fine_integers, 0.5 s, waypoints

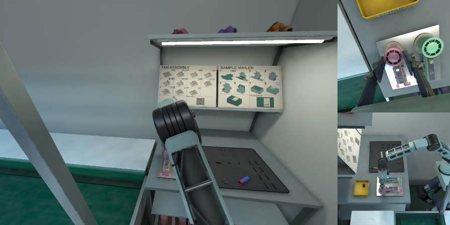R 598 118 86, 0 1 -100, -13 -99 -1, 50. Camera 13 133 605, 91 -3 -42, -3 -100 0
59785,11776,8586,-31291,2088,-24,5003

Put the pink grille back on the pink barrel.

59798,11714,8738,-31287,2098,-14,6623
